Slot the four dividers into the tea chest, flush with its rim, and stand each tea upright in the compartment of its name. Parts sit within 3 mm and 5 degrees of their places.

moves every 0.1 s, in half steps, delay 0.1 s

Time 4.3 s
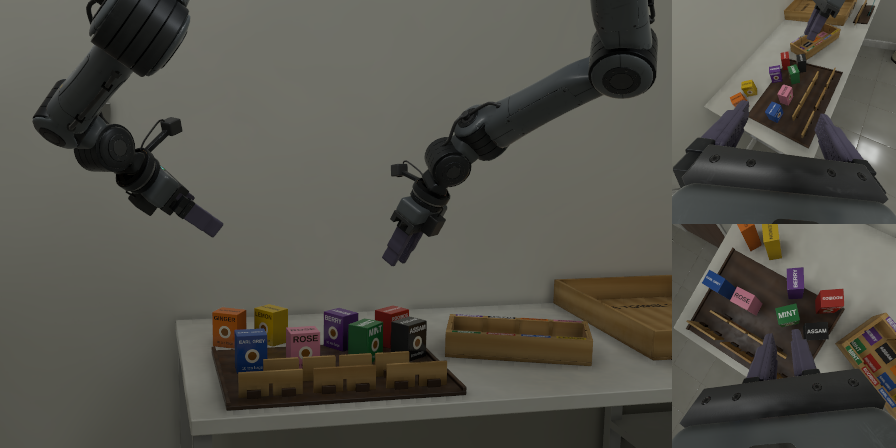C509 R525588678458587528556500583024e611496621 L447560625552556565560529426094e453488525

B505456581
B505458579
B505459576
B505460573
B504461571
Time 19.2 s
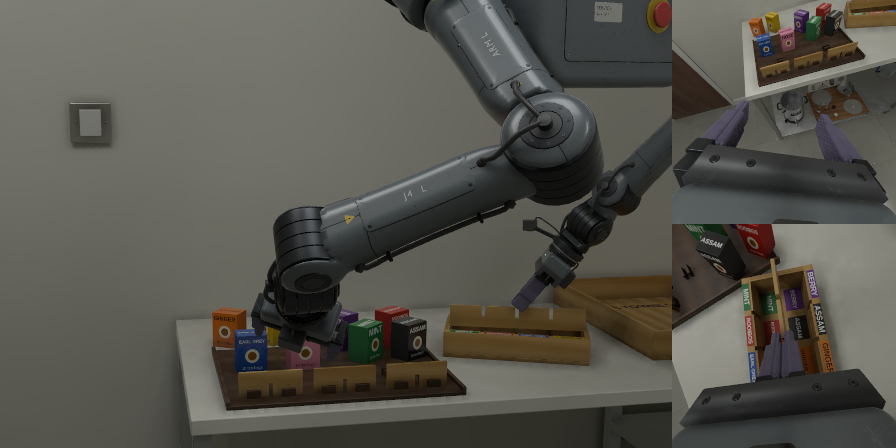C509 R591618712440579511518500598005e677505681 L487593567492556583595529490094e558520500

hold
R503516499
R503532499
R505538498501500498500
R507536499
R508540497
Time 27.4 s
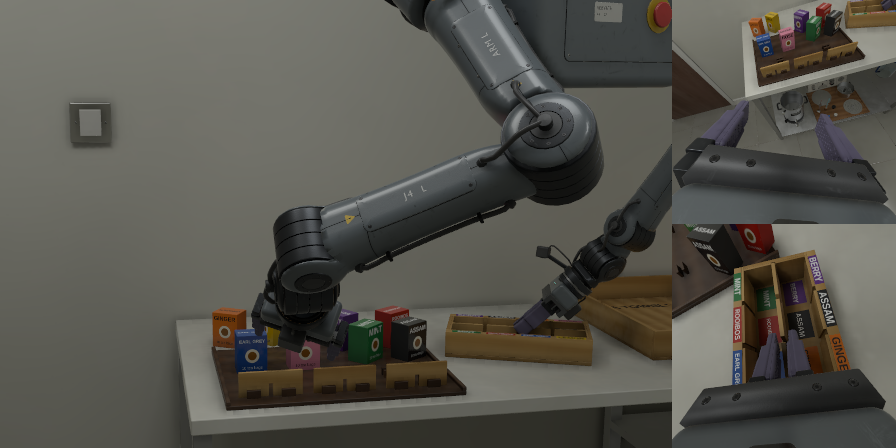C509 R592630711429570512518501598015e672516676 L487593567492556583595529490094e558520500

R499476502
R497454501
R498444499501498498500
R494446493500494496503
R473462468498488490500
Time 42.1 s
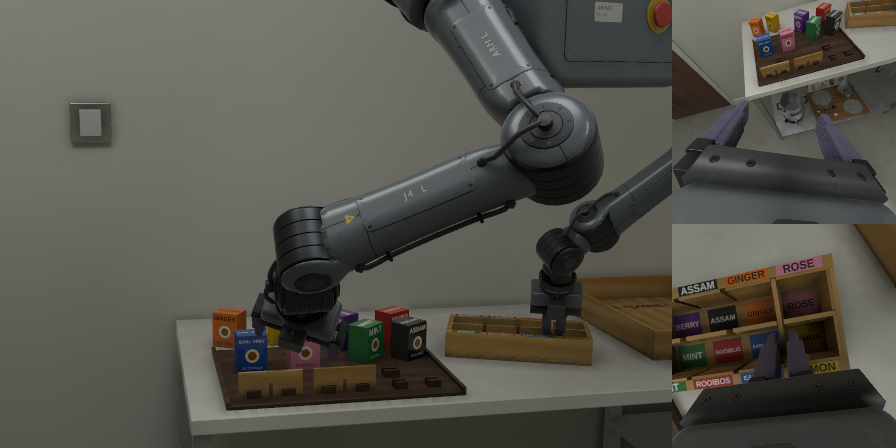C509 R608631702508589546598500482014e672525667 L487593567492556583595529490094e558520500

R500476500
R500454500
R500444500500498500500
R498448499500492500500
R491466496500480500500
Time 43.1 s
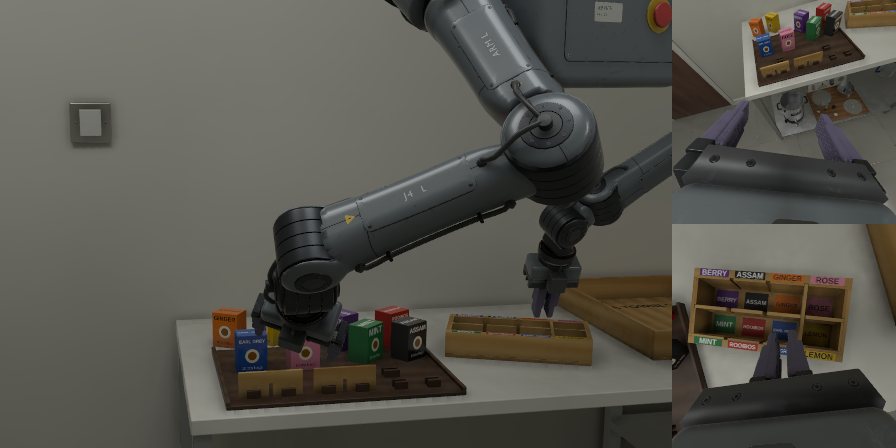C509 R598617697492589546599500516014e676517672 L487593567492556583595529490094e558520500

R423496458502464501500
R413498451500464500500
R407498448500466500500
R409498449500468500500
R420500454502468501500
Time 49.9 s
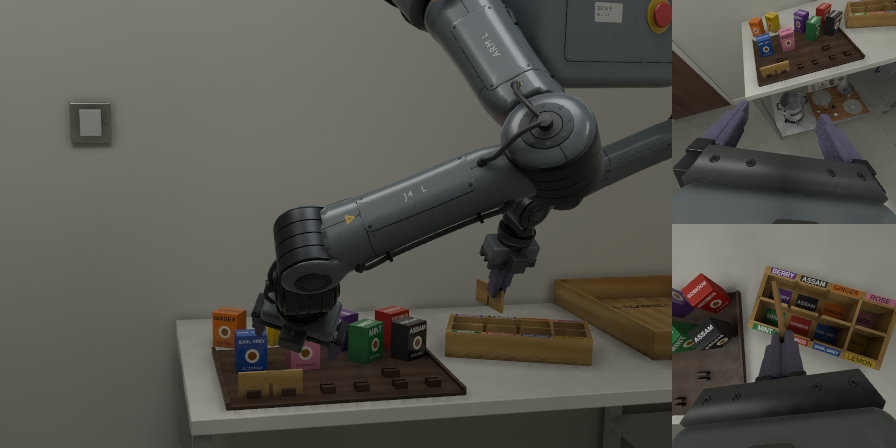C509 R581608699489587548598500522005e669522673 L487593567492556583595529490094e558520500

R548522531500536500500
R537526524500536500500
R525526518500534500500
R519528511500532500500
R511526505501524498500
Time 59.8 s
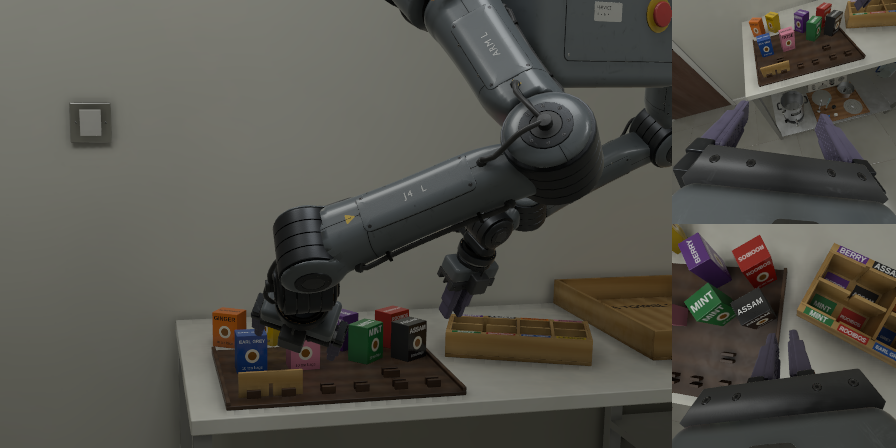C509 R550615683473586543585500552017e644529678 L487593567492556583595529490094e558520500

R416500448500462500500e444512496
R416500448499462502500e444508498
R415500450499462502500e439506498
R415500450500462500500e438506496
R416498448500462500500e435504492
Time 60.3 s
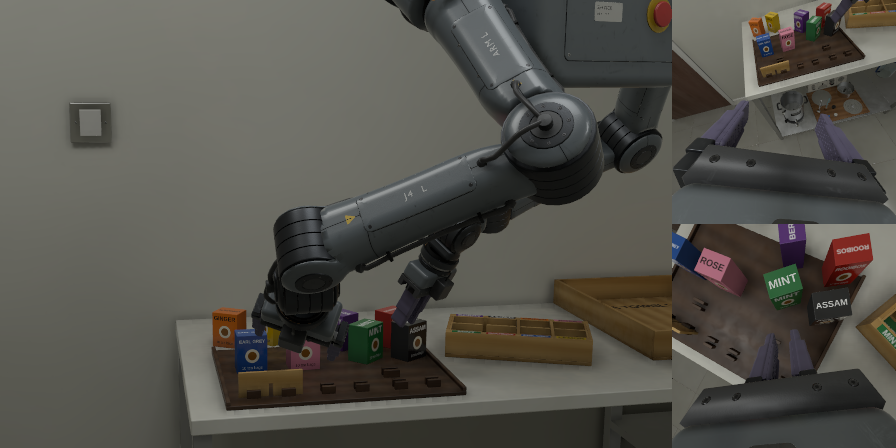C509 R526615669459586531561500579020e628532677 L487593567492556583595529490094e558520500

R416498448499462502500e434502490
R417500446499464502500
R413500445500466500500
R406500441500468500503
R403502442499468502500
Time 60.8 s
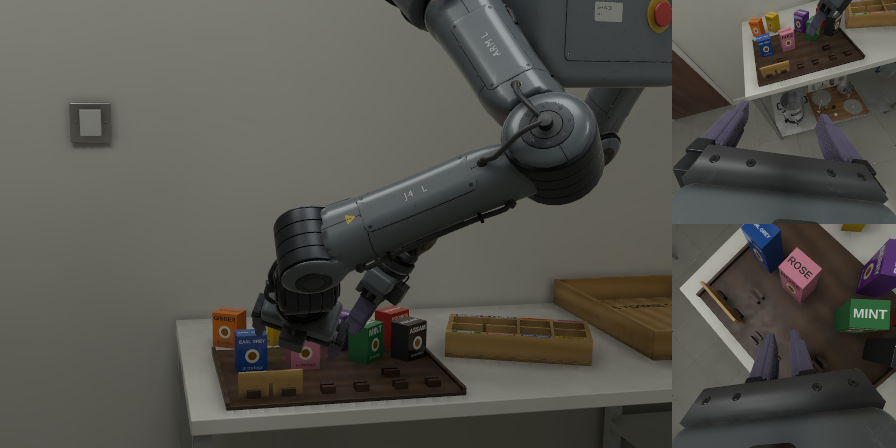C509 R502615654451586516531500595020e606531672 L487593567492556583595529490094e558520500

R408506442499464502500
R420510448500462500500
R433512454500462500500
R450514466499464502500
R465516475499464502500
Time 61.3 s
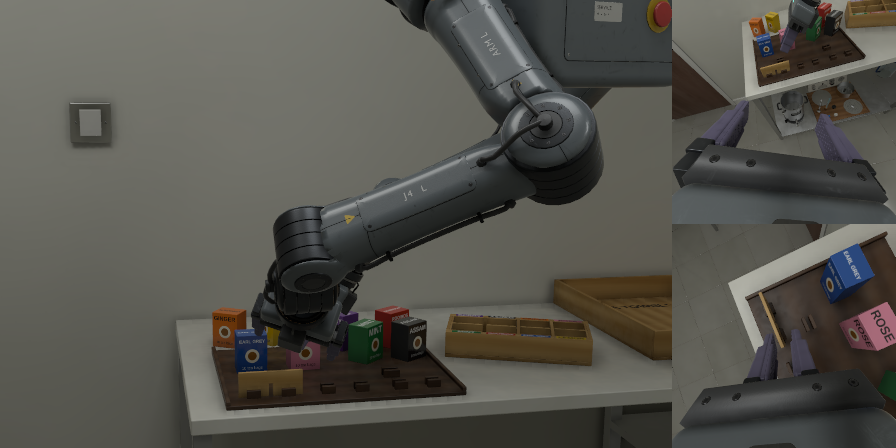C509 R482617642448585500500500600023e588528664 L487593567492556583595530490094e558520500

R481516485500470500500
R491516491500480500500
R500514496499488502500
R503510499
R502506501
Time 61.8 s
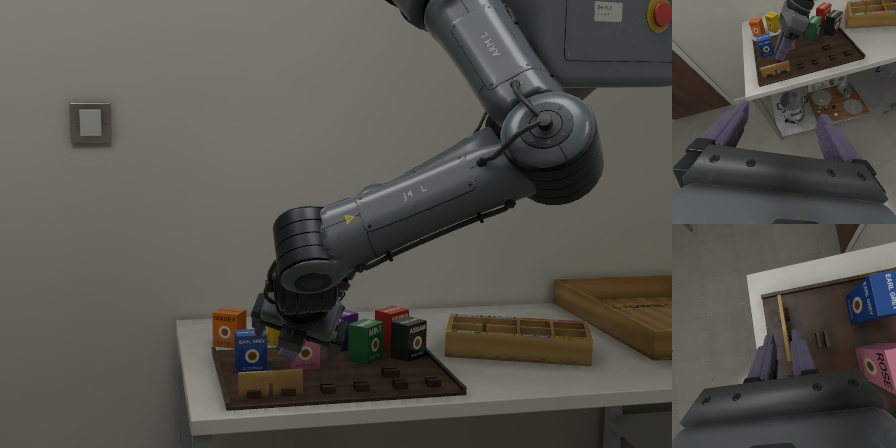C509 R478621639448585488479500598023e579525659 L487593567492556583595529490094e558520500

hold
hold
hold
R498522499501500498500
R497542501501502498492
R499542497
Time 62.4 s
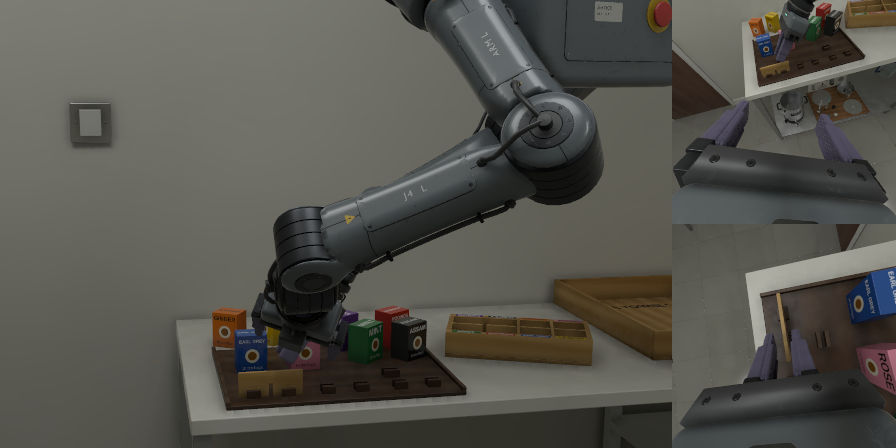C509 R478625639449585489479500598023e577525653 L487593567492556583595529490094e558520500

R502532501
R501516503
hold
R500500500
R500502500500500500485
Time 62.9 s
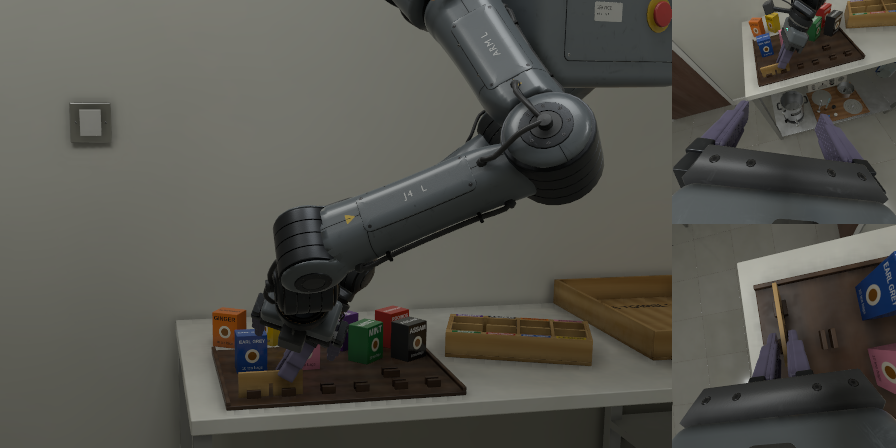C509 R478631639448585489480500598015e574526648 L487593567492556583595529490094e558520500

hold
R500500500
hold
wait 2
R500476500
R500450500500504500500
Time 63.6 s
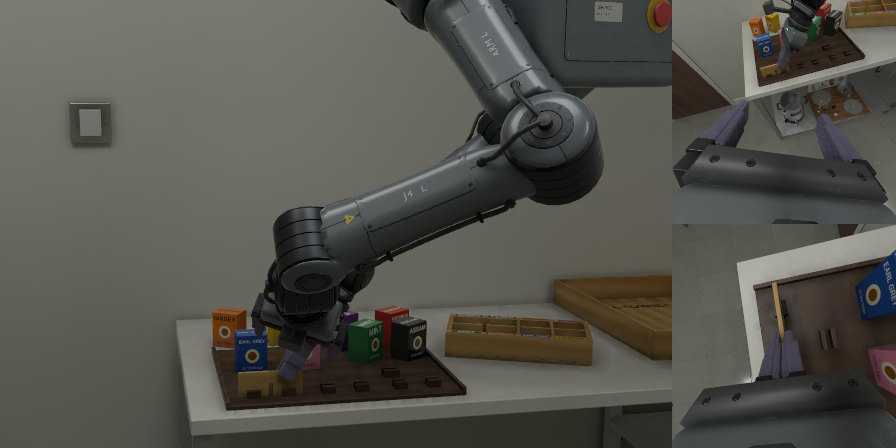C509 R478630639449585489480500598005e576526651 L487593567492556583595529490094e557520500

R504432506500516500500
R508428510500528500500e547506555
R518430517500534500500
R529440524500536500500
R538454533500536500500
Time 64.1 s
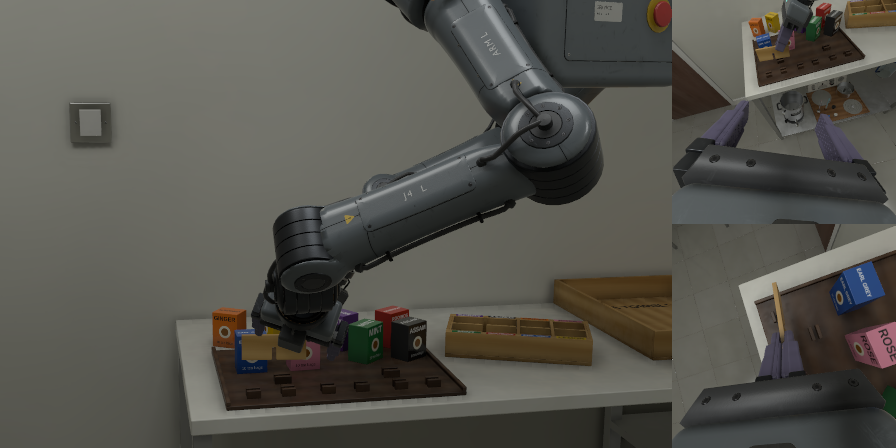C509 R481614641448585499498500600005e586526664 L487593567492556583595529490094e557520500

R546468539500536500500
R558482546500536500500
R566494552500538500500
R572498555500538500500
R575500557500536500500
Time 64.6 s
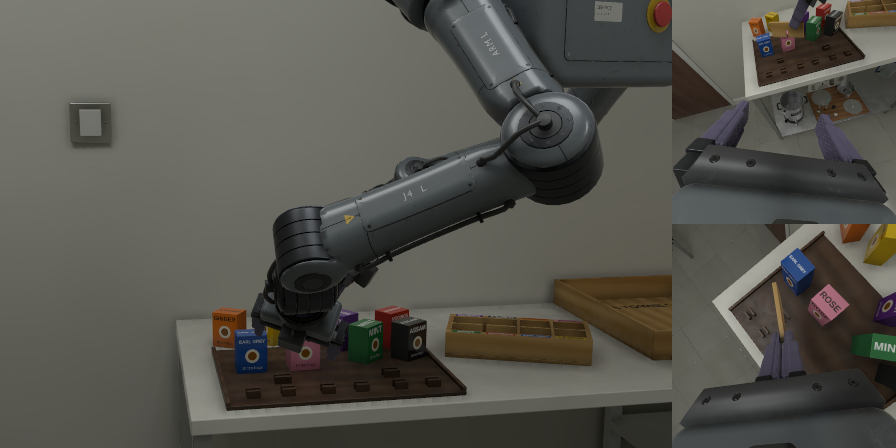C509 R497606654451585519536500593005e605530673 L487593567492556583595529490094e557520500

R577502558500536500500e570510515
R578502560501536498500e567508511
R577502558501536498500e563504511
R576500559500536500500e561500511
R579500558500536500500e562500509
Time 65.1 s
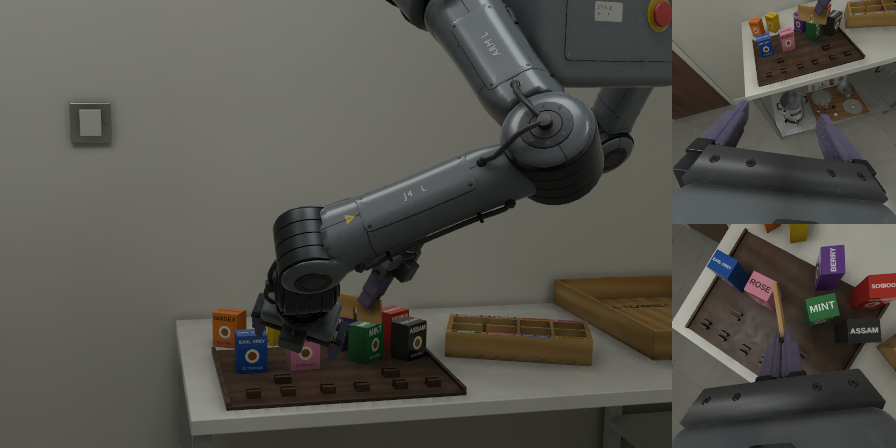C509 R518606670461585534566500575005e623532676 L487593567492556583595529490094e557520500

R580502557500536500500e559498505
R578502556502536501500e558498503
R577500558503536499500e555496499
R581500559501534498500
R584502561500532500500
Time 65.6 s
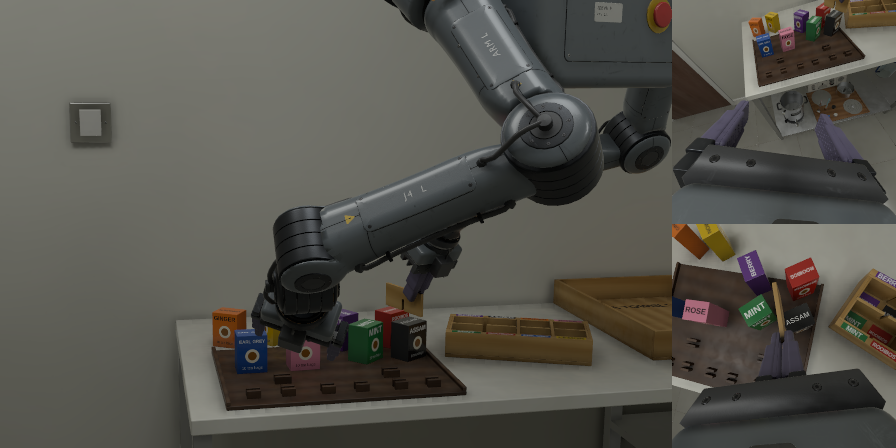C509 R540606686475585546587500549005e640531677 L487593567492556583595529490094e557520500

R588506563500532500500
R588508563500532500500
R580512557500534500500
R572516549500536500500
R560522541501536498500
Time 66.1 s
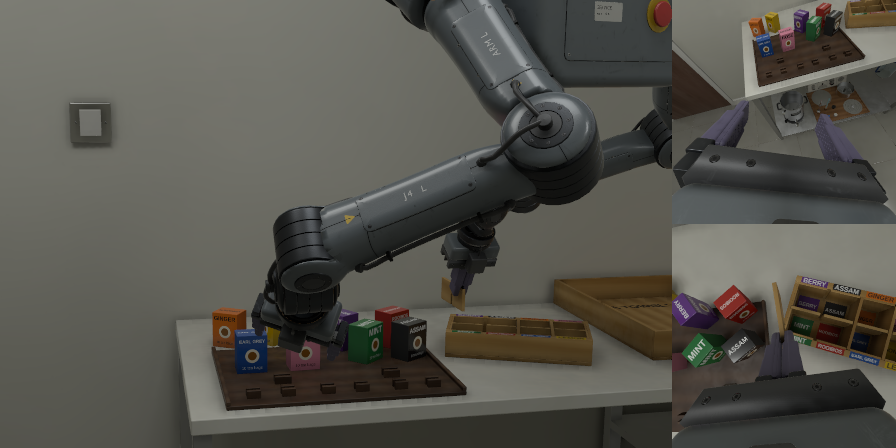C509 R564608702490585551598500519005e654529674 L487593567492556583595529490094e557520500

R550526534501536498500
R536528523500536500500
R525532514500532500500
R513530506500524500500
R505524503500516500500
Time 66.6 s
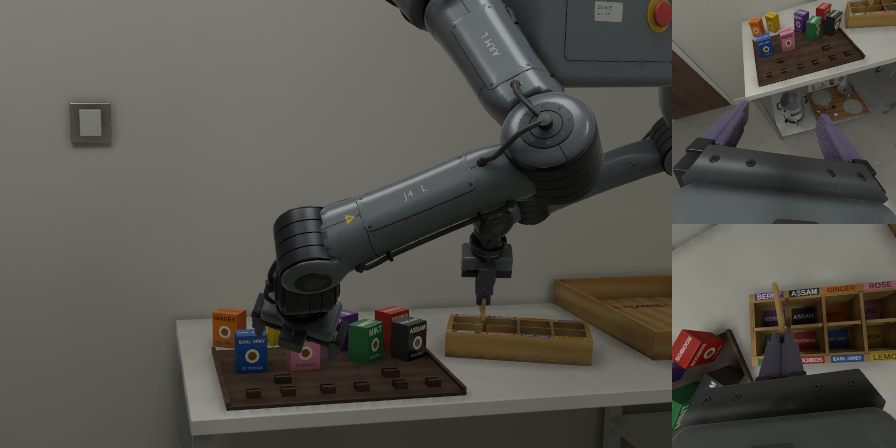C509 R574615709506585552599500489005e653532670 L487593567492556583595529490094e558520500

R502512501
R500504500
hold
hold
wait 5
R500504500502500501500
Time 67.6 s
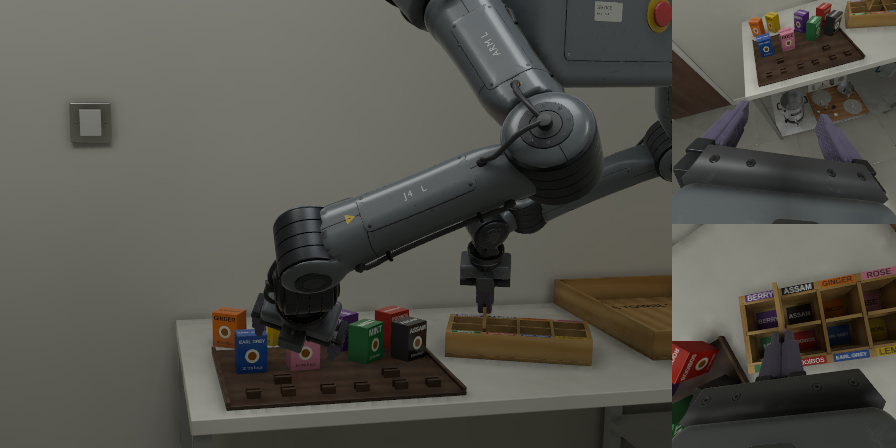C509 R575618709510585551598500482005e651534669 L487593567492556583595529490094e557520500

R497510501
R497510501502502501500
hold
R503502499
R504502500
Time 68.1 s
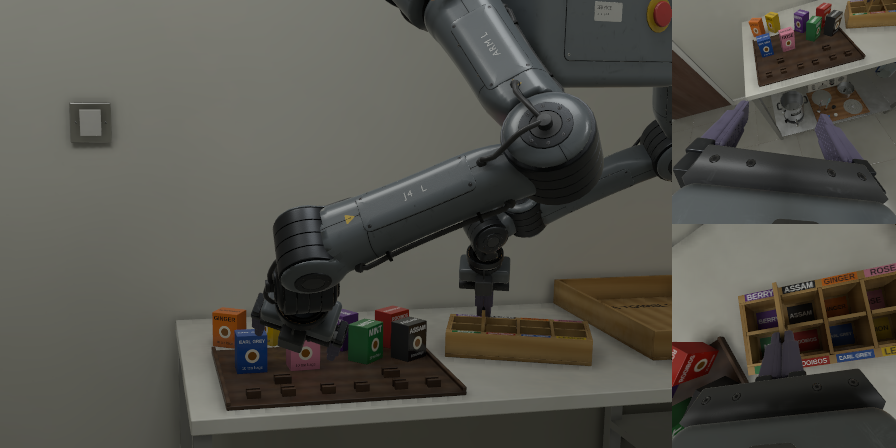C509 R575620709510585552598501481005e650534670 L487593567492556583595529490094e557520500

R504504502
hold
hold
R497502497
R499504497
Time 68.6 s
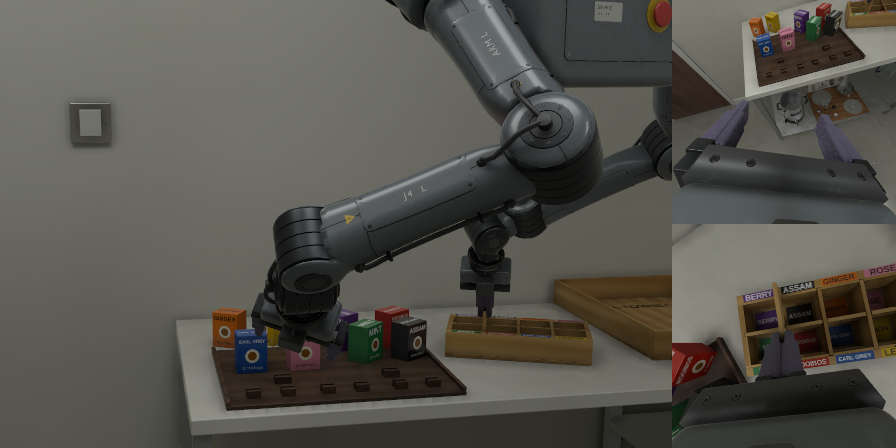C509 R575620709510585552598500481005e650534670 L487593567492556583595529490094e557520500

R499504502
R501504503
R500504500
hold
R500502500
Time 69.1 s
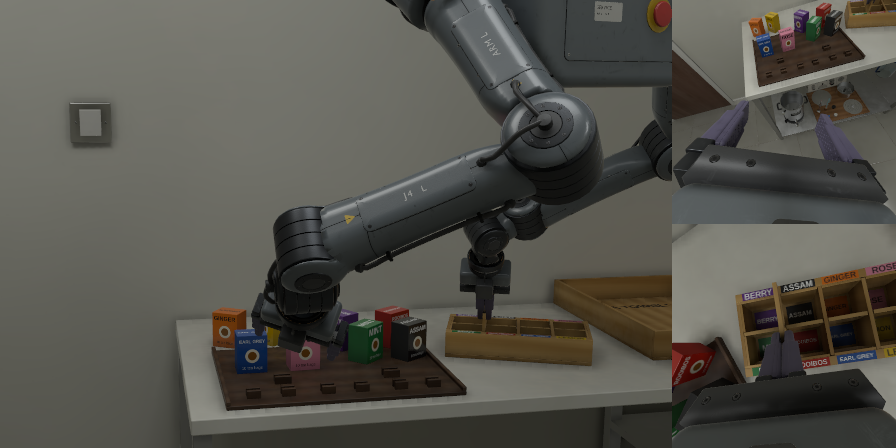C509 R575622709510585552598501481005e650534670 L487593567492556583595529490094e557520500

hold
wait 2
R500504500
R500510500
R500512500
R500510500
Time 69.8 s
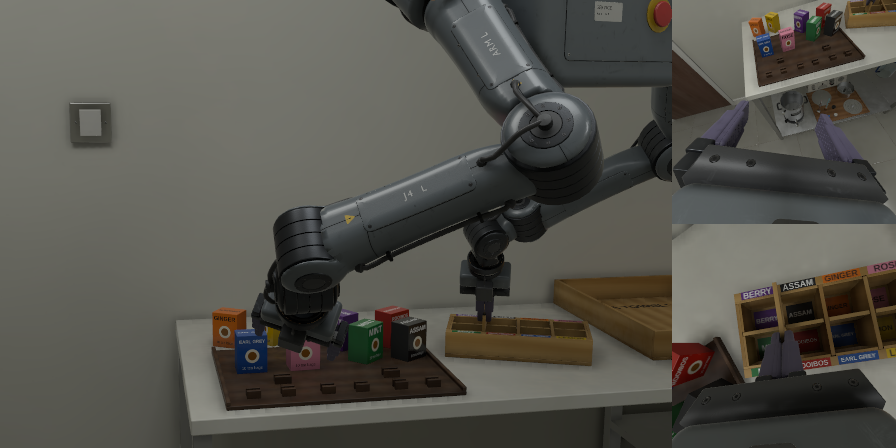C509 R575623709510585552598500481005e649534670 L487593567492556583595529490094e557520500

R500510500
R498512499
R498512499
R501510498
R500510500
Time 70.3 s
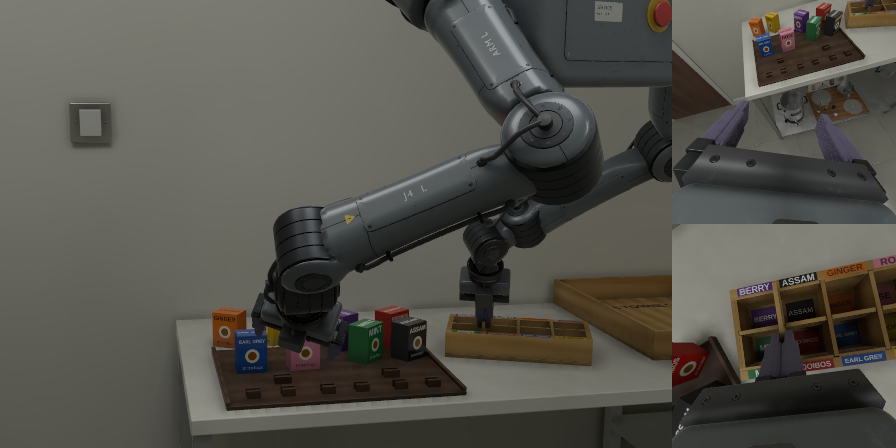C509 R575626709510585552598500481005e647534670 L487593567492556583595529490094e557520500

R500512500499500497500
R500512500
R500510500
R500510500
R500510500
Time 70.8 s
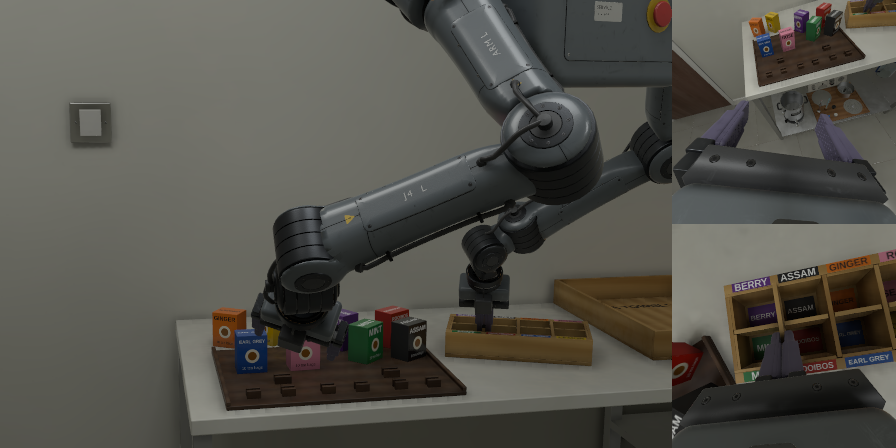C509 R575629709511585552598499481005e645535670 L487593567492556583595529490094e557520500

R500512500
R500510500
R500500500
hold
hold
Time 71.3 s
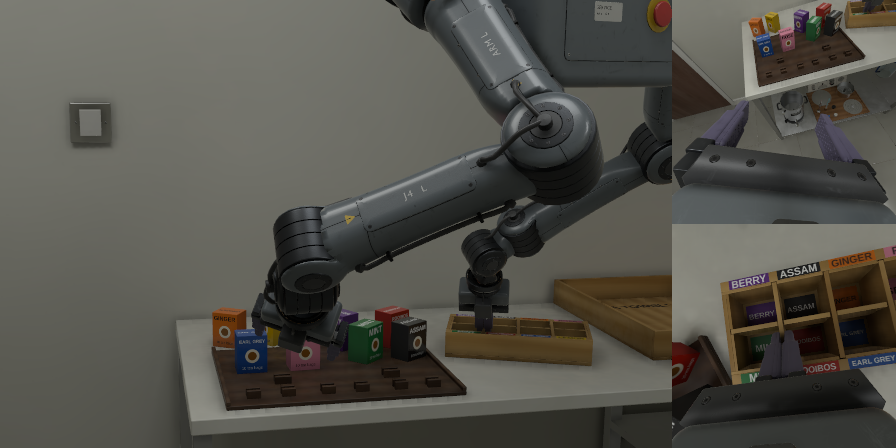C509 R575631709510585552598499481005e645535670 L487593567492556583595529490094e557520500

hold
hold
hold
R500500500500500500510
R500500500500500500509
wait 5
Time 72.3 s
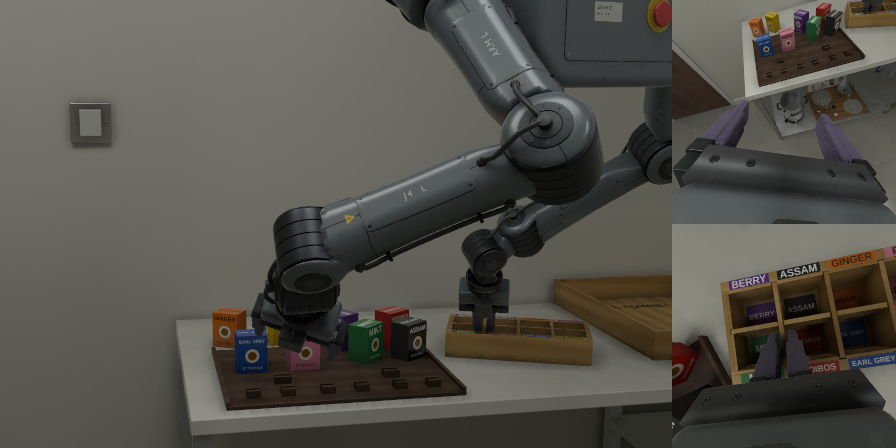C509 R575631709510585552598499481014e645535670 L487593567492556583595529490094e557520500

R500484500
R500462500500498500504
R500450500500494500500
R496450500500488500511
R488458497500478500500
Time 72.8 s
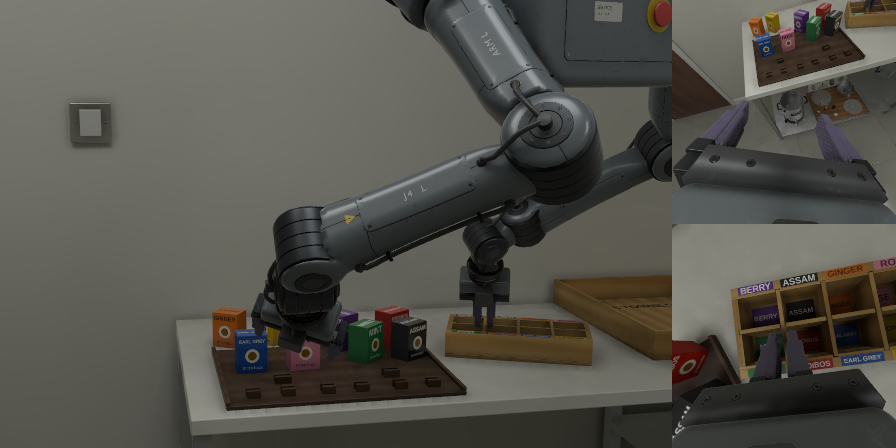C509 R575622709509585552599499485023e650533671 L487593567492556583595529490094e557520500

R478464494500470500506
R467470491500466500500
R455474488500466500507
R443478485497466501500
R434482481497464501507
